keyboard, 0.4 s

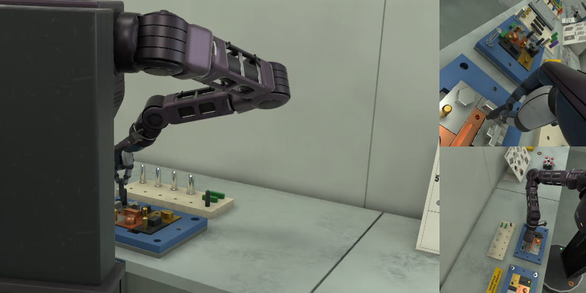R -222 436 1352, 1 100 0, -86 0 50, 1, tips 13 30 104, 13 50 105, 6 38 54, -8 36 48, -18 35 43. Base. Camera 1371, 1 25 97, 100 -3 0

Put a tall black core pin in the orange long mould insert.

> a5 f15 s6 x1 thumb 0 -4 1 index 0 4 2 middle 0 -1 2 ring 0 -1 2 little 0 -1 2
